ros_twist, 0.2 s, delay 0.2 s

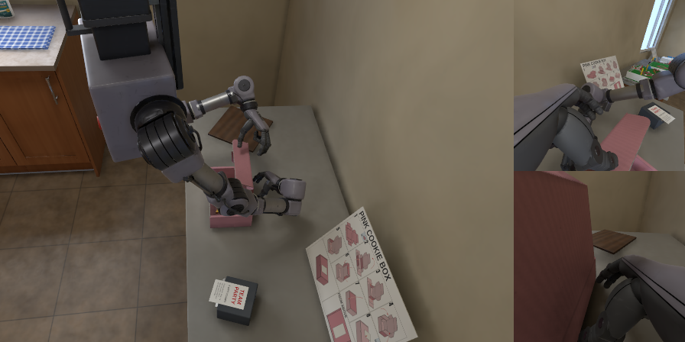R 393 10 71, -53 21 -82, 37 93 0, 78, tips 15 0 124, 25 93 125, 5 93 125, -11 40 66, -27 37 59. L 359 38 291, -47 -46 -75, -67 74 -3, 65, tips 15 -7 125, 24 -87 125, 5 -87 125, -11 -40 66, -27 -37 60. Base. Camera -28 -800 1252, 29 58 -76, 93 -36 8

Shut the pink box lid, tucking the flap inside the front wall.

right_twist: {linear: {x: -0.029, y: 0.007, z: -0.019}, angular: {x: 0.00, y: 0.00, z: 0.00}}
right_gripper: {position: 0.079}
right_thumb: {thumb_x: 0.000, thumb_y: 0.000, thumb_z: 0.000}
right_index: {index_x: 0.000, index_y: 0.000, index_z: 0.000}
right_middle: {middle_x: 0.000, middle_y: 0.000, middle_z: 0.000}
right_ring: {ring_x: 0.000, ring_y: 0.000, ring_z: 0.000}
right_little: {little_x: 0.000, little_y: 0.000, little_z: 0.000}
left_twist: {linear: {x: -0.020, y: 0.004, z: -0.045}, angular: {x: 0.00, y: 0.00, z: 0.00}}
left_gripper: {position: 0.065}
left_thumb: {thumb_x: 0.000, thumb_y: 0.000, thumb_z: 0.000}
left_index: {index_x: 0.000, index_y: 0.000, index_z: 0.000}
left_middle: {middle_x: 0.000, middle_y: 0.000, middle_z: 0.000}
left_ring: {ring_x: 0.000, ring_y: 0.000, ring_z: 0.000}
left_little: {little_x: 0.000, little_y: 0.000, little_z: 0.000}
cmd_vel: {linear: {x: 0.000, y: 0.000}, angular: {z: 0.00}}
